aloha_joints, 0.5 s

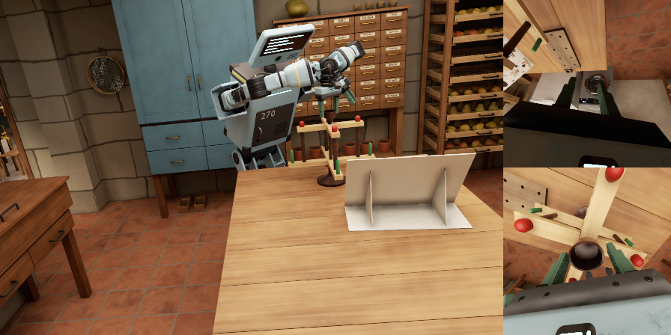R joints 130 9 -89 63 104 -101 -120, 564 -44 1133, 0 0 -100, -7 -100 0, 70. L joints 149 39 -108 122 -96 93 108, 480 208 1126, 49 29 -82, -50 87 1, 40. Torso joints 438. Base. Camera 1782 -1245 1567, -79 49 -36, 56 82 -11
[2.606, 0.679, -1.879, 2.131, -1.670, 1.617, 1.889, 0.37, 2.277, 0.161, -1.547, 1.108, 1.814, -1.768, -2.102, 0.64, 0.438, 0.000, 0.000, 0.000]

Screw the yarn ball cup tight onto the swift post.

[2.605, 0.678, -1.879, 2.131, -1.670, 1.617, 1.890, 0.37, 2.280, 0.162, -1.553, 1.109, 1.819, -1.764, -2.103, 0.47, 0.439, 0.000, 0.000, 0.000]
